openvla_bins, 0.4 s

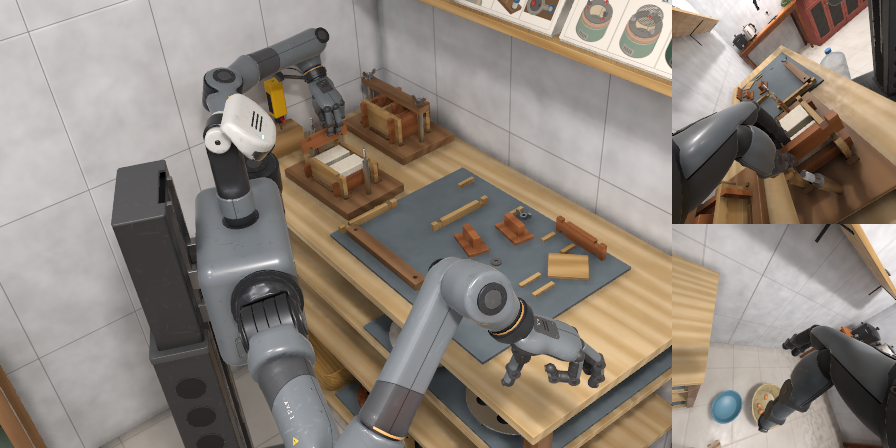R 314 223 1109, 13 80 59, 99 -9 -10, 96, tips 17 -13 122, 29 106 123, 6 107 125, -13 40 67. L -18 -258 2059, 13 81 57, -54 -42 72, 7, tips 17 -34 123, 24 -57 124, 6 -56 124, -14 -43 56. Base. Camera 1163, -12 -79 -60

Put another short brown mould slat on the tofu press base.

128 128 128 128 128 128 255 128 128 128 128 128 128 128 128 128 128 128 128 128 133 132 128 128 128 0 128 128 128 128 128 128 128 128 128 128 128 128 128 128 128
